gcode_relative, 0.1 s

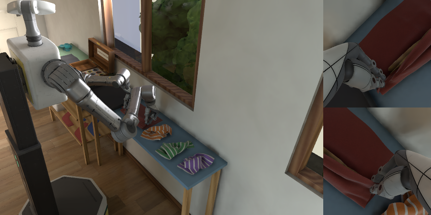R 574 -172 30, -45 -6 -89, 88 13 -45, 0, tips 17 44 135, 26 55 136, 7 53 136, -11 47 60. L 554 46 37, -45 5 -89, -89 9 45, 0, tips 17 -41 136, 26 -52 135, 6 -52 136, -12 -47 60. Base. Camera -284 -1373 1137, 52 65 -56, 79 -61 3

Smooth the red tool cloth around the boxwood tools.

T1 G91 G1 X0.0 Y0.0 Z0.0 A0.0 B0.0 C0.0 S17.9
T1 M100 (thumb) -1.5 -10.5 0.4
T1 M100 (index) 0.5 8.7 0.1
T1 M100 (middle) 0.2 9.3 -0.2
T1 M100 (ring) 0.0 0.2 2.3
T2 G91 G1 X0.0 Y0.0 Z0.0 A0.0 B0.0 C0.0 S16.1
T2 M100 (thumb) -1.4 10.8 0.9
T2 M100 (index) 0.0 -7.6 0.0
T2 M100 (middle) -0.3 -7.6 0.8
T2 M100 (ring) -0.4 -0.2 2.8
